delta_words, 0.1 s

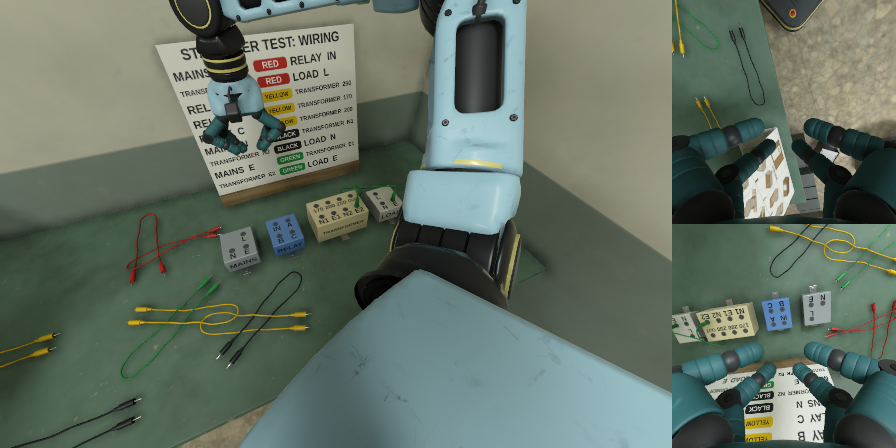R -162 286 423, 0 100 0, -97 0 -25, 33, tips 19 -24 109, 19 24 109, -19 17 131, -19 -16 131. L -521 287 -137, 0 100 0, 17 0 -99, 32, tips 19 24 109, 19 -24 109, -19 -17 131, -19 16 131. Base. Head -57 50. Camera 618, 0 77 64, 100 0 0

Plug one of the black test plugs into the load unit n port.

R down 1 away 1 tipaway 0i500500500m500500500r500500500 L away 2 tipaway 0 open 1t500500500i500500500r500500500 B496540500
